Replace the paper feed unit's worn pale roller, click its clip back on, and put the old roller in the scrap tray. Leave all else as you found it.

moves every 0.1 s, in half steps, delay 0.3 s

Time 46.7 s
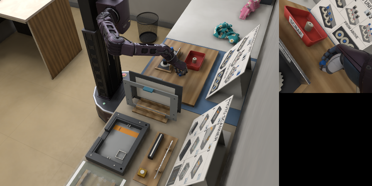C547 R544771538500600500599500485014t513526604i520552605m506552606r492534556l482533550e457710532

Rt501511497i499499499m500495499r500500498l501500498
Rt502510497
R499496501t501510497i499498499m499495498r500500497
R499478501t501508498l501500498e499486501
R500454503i500496499r500500498e493476502
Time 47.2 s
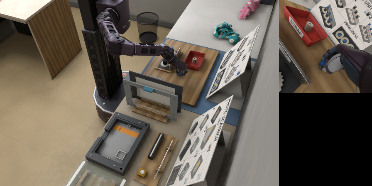C547 R544771538500600500599500485012t513526604i520550605m506551606r492534554l482533549e457710532

R499428504t500508498r500500498l500500498e487470502
R496414510r500500498l500500498e486466503
R487416532r500500498e483464503
R476432557501500501500t500509497m500494497r500500498l500500498e480466503
R469458580t500510497i499496498r500500498
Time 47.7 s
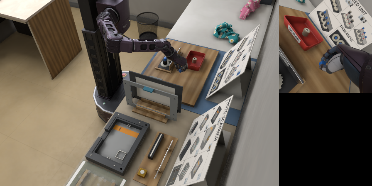C547 R544758539500600500599500484011t514527604i520550605m505551606r492534551l482533546e455704532

R462482593t500511496r500501498l500501498
R461496597
R461500597r500501499
R466510586m500493497l500501499
R471518569501498501500
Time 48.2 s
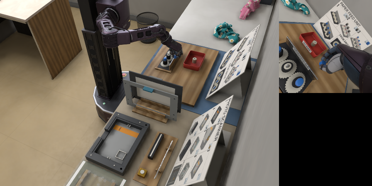C547 R536749558500600500599500484011t514527604i520550605m505551605r492534549l482534544e452697533

R483528544r499501499
R491532522e508506500
R497522509
hold
R500500503
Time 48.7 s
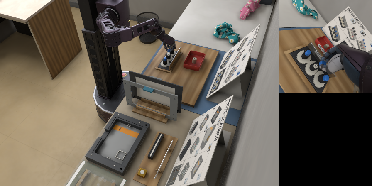C547 R530754573500600500599500485011t514527604i520550605m505551605r491535547l482535543e455697534

hold
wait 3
R500502503499500499500
R500506506
R499510504
R500510503t499511497r500501499
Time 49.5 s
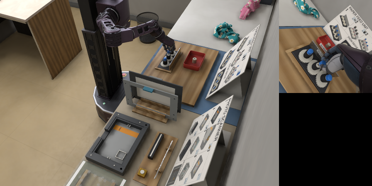C547 R530755573500600500599500485011t514527604i520550605m505551605r491535547l482535543e455697534

R499508501
R500506503
R500504503
hold
hold
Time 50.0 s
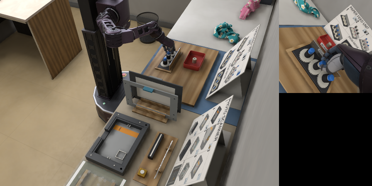C547 R530757573500600500599500485011t513527604i520549605m505551605r491536547l482535543e456699534

hold
R499502501t501518494i498493498m500489495r500500501l500500501
R499506501t502524490i498490496m499486493
R500510503t502525489
R500512503i498489496m499485493r500500499
R500512500l500500499
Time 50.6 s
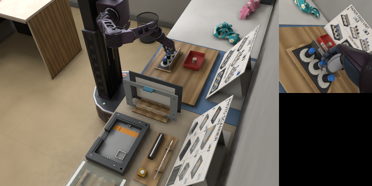C547 R530758573500600500599500485010t513527604i520549605m506551605r491536547l482535543e456699534

R500514500
R500518500
R499520501
R499522501
R500526500
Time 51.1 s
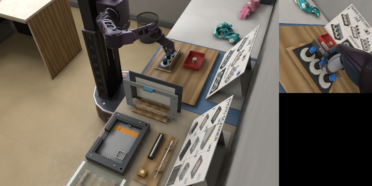C547 R530760573501600500599499485009t513528604i520548605m507550605r491536547l481535542e456700533

R500526500t503524490i498489496m498487495
hold
R499524501
hold
hold
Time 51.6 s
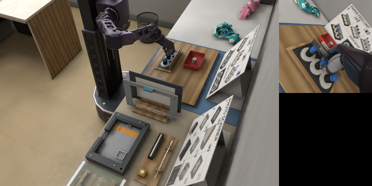C547 R530761574502600500599498485009t512528604i520547604m506550605r491536547l481535542e457701533

R500516500t503522492i498492497m499489496
R500508500500502506500t503520493i498493497m499490496
R500500500500502506500t503518493i498494497m499491496
R500494500t502517494
R500494500500500503500t502516495i499494498m499491497
R500496500t502515495m500492497
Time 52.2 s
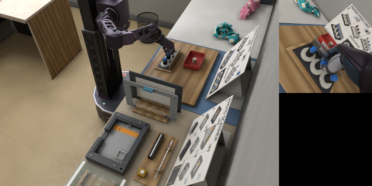C547 R530760574500600500599500484009t512527604i520548604m505550605r491536547l481535542e457701534

hold
Rt501515495
Rt500511496i498495498m500494497
Rt500504499i499498499m500498499
R499496501t500499500i500501500m500501500
R499492501t500497500i501503500m499503500
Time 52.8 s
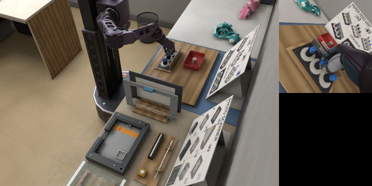C547 R530760573499600500599501484010t513527604i520548605m506550605r491536547l481535542e457700534

R499486501t500496500i500505500m499505500
R499468501t500484500i500516500m499517500r500499503l501498502e492480503
R497448503t500482500i499522500m500520500l501499504e485468505
R495424506i499517500m501515500r500498506e480464506
R490408507500500500500t500493500r500499503l500500505e476460508
